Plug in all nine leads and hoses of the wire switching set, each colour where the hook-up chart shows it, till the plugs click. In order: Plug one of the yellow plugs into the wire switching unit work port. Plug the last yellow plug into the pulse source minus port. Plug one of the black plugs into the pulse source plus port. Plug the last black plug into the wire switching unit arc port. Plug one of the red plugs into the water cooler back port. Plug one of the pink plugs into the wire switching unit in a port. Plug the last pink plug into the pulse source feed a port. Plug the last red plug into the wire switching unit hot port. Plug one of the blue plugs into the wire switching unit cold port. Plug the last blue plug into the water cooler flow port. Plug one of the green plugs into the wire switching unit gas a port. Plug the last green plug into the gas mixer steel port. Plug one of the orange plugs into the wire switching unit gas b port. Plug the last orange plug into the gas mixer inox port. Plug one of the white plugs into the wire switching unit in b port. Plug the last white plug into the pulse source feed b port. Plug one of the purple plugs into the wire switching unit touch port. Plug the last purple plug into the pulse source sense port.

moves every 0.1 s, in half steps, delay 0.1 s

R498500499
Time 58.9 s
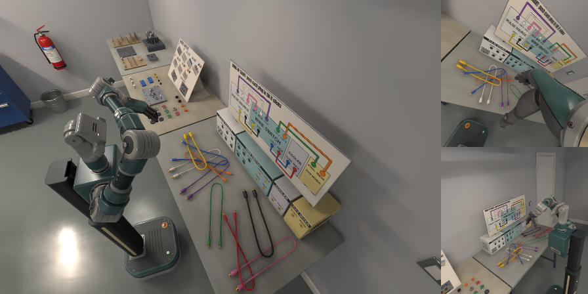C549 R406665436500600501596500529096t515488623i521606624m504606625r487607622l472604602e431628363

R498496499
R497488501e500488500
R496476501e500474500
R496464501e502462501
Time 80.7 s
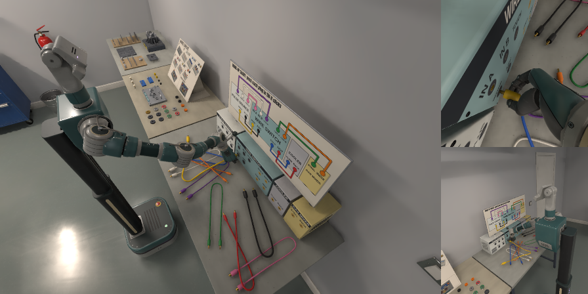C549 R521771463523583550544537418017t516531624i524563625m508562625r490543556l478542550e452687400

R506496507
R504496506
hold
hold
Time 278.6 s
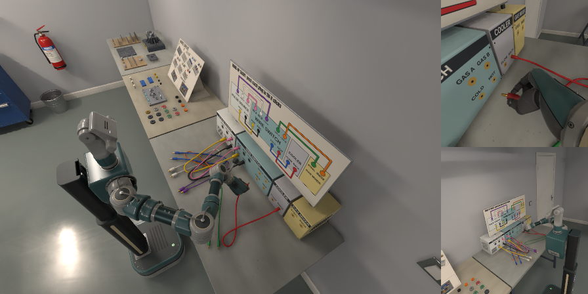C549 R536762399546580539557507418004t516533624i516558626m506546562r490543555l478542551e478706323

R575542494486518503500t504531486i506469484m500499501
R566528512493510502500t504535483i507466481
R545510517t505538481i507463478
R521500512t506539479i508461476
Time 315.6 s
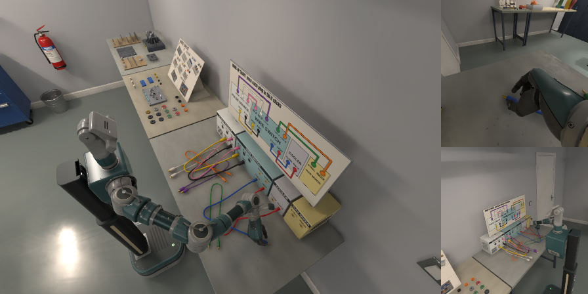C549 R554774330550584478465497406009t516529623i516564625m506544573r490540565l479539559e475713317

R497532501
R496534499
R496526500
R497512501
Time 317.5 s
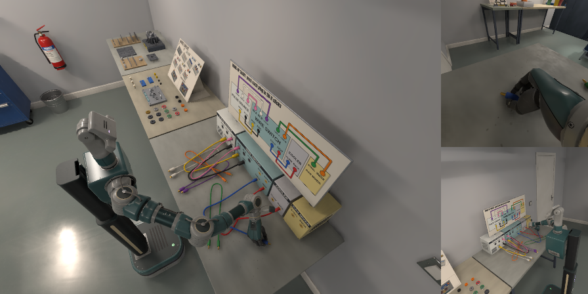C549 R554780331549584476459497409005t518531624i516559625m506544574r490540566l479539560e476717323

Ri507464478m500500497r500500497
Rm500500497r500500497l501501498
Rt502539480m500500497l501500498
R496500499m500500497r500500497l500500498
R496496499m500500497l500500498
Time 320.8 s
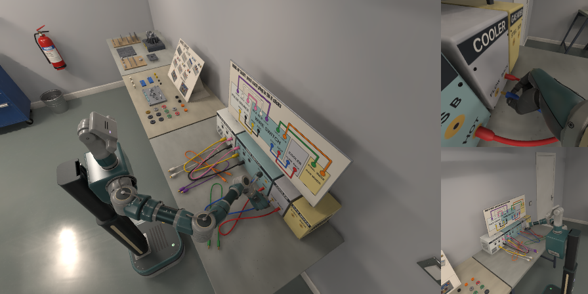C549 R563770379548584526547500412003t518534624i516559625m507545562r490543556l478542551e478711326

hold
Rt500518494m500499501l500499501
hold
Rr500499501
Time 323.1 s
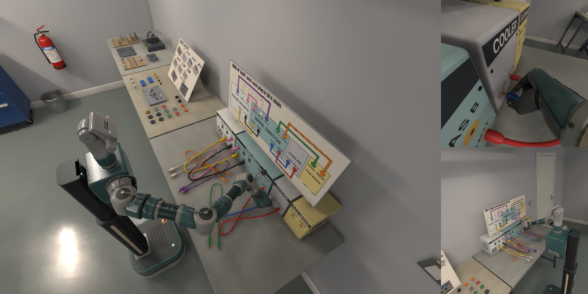C549 R567771382545586523545500411004t517533624i516559625m507545562r490543556l477542551e480711333

Rt503532485i505469483
Rt504537481i508464479
R502498505500502500500t504538480i508463478
R507498509500506500500
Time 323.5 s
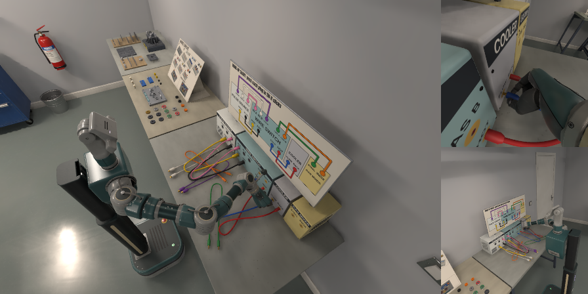C549 R567771382545587522545500411003t517534624i516559625m507545562r490543556l478542551e480711333

R508496512500510500500t505538480
R506496513500510500500
R510498514500506500500
R511498515501504498500
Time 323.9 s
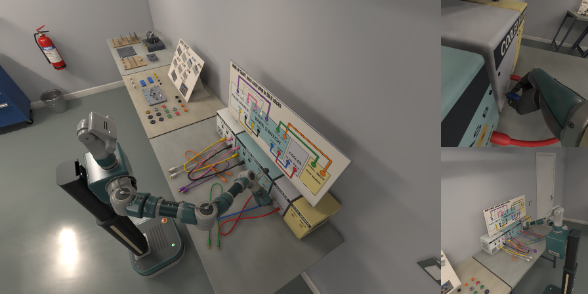C549 R568771383545587519539500408002t515535623i516559625m507545562r490543556l478542551e481712338

R511498515501504498500
R508498514
hold
Rt509535481i509460476
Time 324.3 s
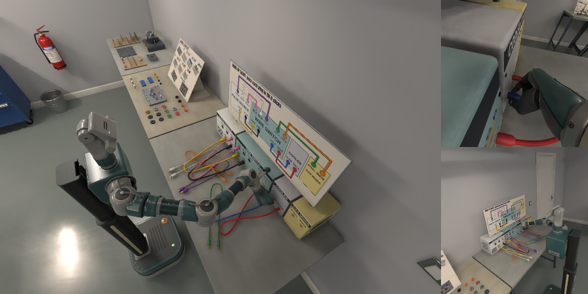C549 R569771384546587517536500407002t514536623i515560626m507545562r490543556l478542551e481712342

hold
Rt508529487i507467483
R500498506t503512496i502486495
R496498500t500499500i500501500
R494498498t500499500
R496498500t500498500i500501500
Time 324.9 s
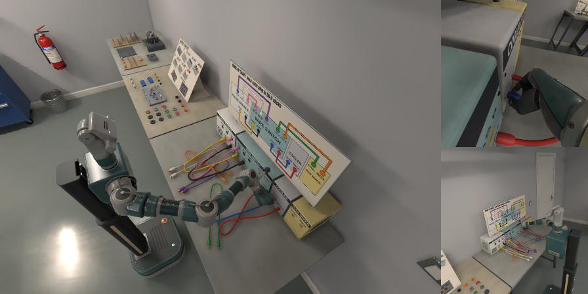C549 R569771384546587518537500407004t514535623i515563626m507545562r490543556l478542551e481712341

Rt500498500
R496496500t500494500i500503499m500500501r500500501l500500501
R489484496t501491501i500506499m500499505r500498504l501499504
R482468491t501496501i500503499m500499504r500499503l500499503
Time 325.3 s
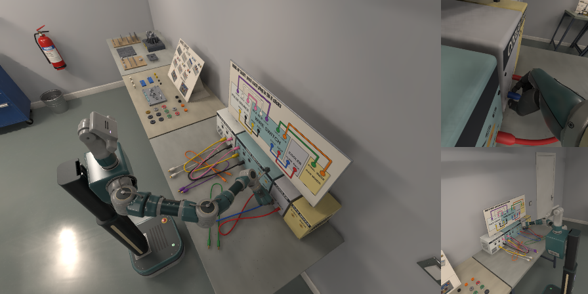C549 R569771384546587518537500407010t514531623i515566625m507545563r490543557l478542551e481712340

R471446485t501495501i500504500m500499507r500498506l501498505
R461432479i500501500m500500506l500500503
R447428471m500500503r500499505l500500503
R437428468m500500502r500500502l500500502
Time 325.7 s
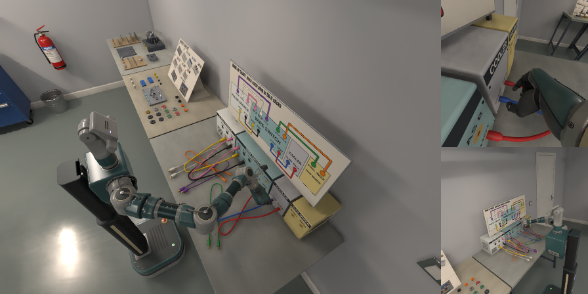C549 R562759380547587518537500407017t515525624i515570625m507544571r490540563l478540557e480707332

R432428466m499500502r500500502
R432428466l501500501
R435434467m500500502r500500501l501500501
R441440469
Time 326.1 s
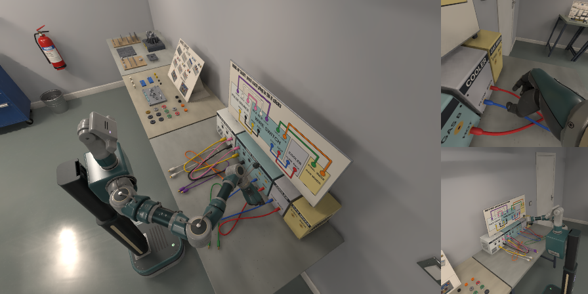C549 R549744372547586518537500407018t515524624i515570625m506543573r490540565l478540559e476701318

R453452476l500499501
R466466483
R482482491
R490492498
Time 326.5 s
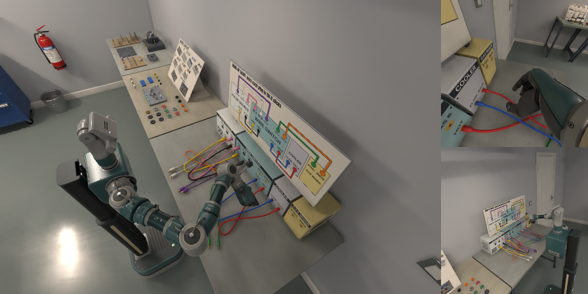C549 R540735368547587518537500407017t515524624i515570625m507543574r490540566l478539560e472697310

R496498500l501500500
hold
hold
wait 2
R497490501e500488500
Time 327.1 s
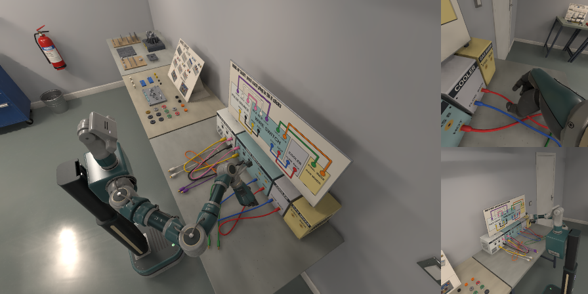C549 R540735368546587518537500407017t515524624i515570625m507543574r490540566l479539560e472697309

R497474501e500474500
R497458501e500460500
R496448500e500454500
R496442500e500450500
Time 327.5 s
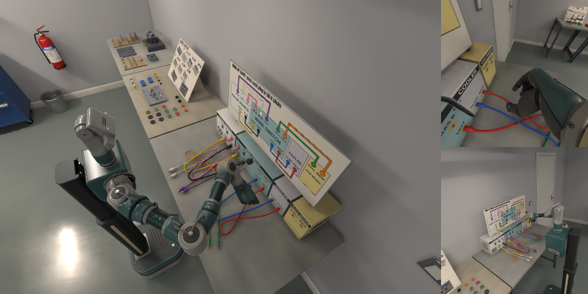C549 R540729368546587518537500407017t515524624i515570625m507543574r490540566l479539560e472692309

R497444501e500452500
R497454501e500456500
R497468501e500462500
hold
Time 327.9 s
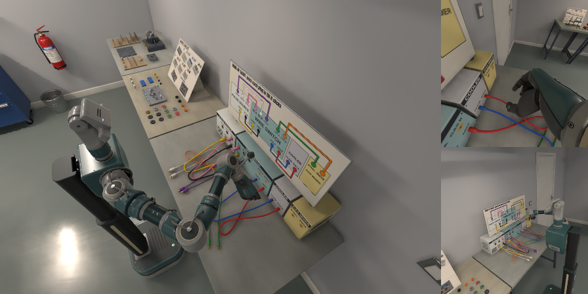C549 R540718368546587518537500407017t515524624i515570625m507543574r490540566l479539560e472682309

hold
hold
hold
hold
hold
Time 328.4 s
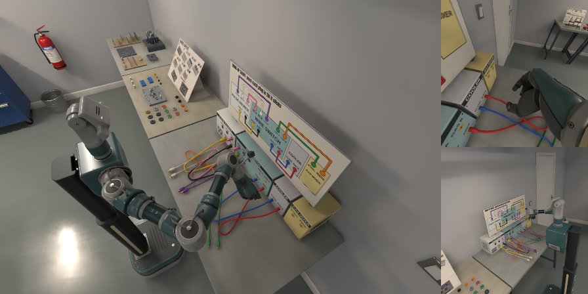C549 R540718368546587518537500407017t515524624i515570625m507543574r490540566l479539560e472679309

B507498500
B519495500
B530493500
B535492500
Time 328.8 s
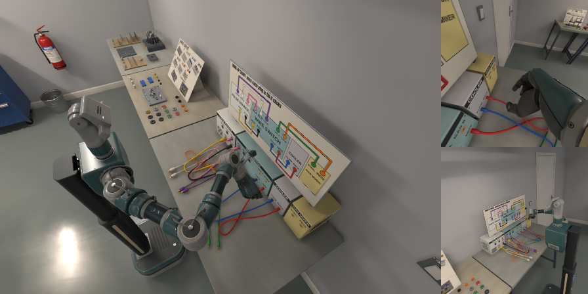C549 R544717368547586518537500407017t515524624i515570625m507543574r490540566l479539560e475679310

B532492500
B522494500
B509498500
hold
